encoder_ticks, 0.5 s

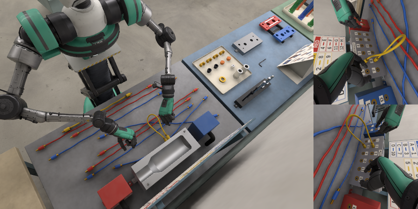R joints 63 52 -83 108 32 -38 -6, 537 -122 128, 58 -23 -78, 35 94 -1, 14, tips 15 26 125, 16 68 125, 6 43 74, -10 40 66, -22 39 59. L joints 28 40 -39 107 36 -47 -42, 550 133 139, 63 20 -75, -31 95 -1, 14, tips 15 -26 124, 16 -68 126, 7 -43 74, -10 -40 66, -21 -39 59. Torso joints 335. Base. Camera 752 -238 1068, -31 35 -89, 60 79 10
2762,2641,1102,3278,2411,1618,1976,14,15,26,125,16,68,125,6,43,74,-10,40,66,-22,39,59,2367,2506,1608,3267,2461,1510,1573,14,15,-26,124,16,-68,126,7,-43,74,-10,-40,66,-21,-39,59,335,0,0,2048

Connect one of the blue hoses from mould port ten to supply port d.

2711,2585,1148,3303,2219,1365,2242,15,15,26,124,15,67,125,6,44,74,-10,40,66,-22,40,59,2253,2532,1718,3341,2250,1418,1811,14,15,-26,124,15,-67,126,7,-43,74,-10,-40,66,-21,-39,58,334,0,0,2048
